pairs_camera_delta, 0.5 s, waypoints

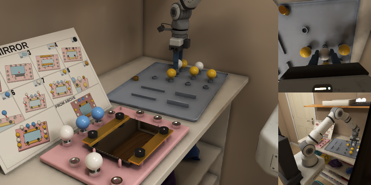R 167 -124 1272, -1 91 41, 44 -37 82, 38. Base. Camera 475, 0 -91 -41

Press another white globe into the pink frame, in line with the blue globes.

position x=-48 y=-27 z=-60 grip=-38 | base forward=+0 left=+0 turn_left=+0.0
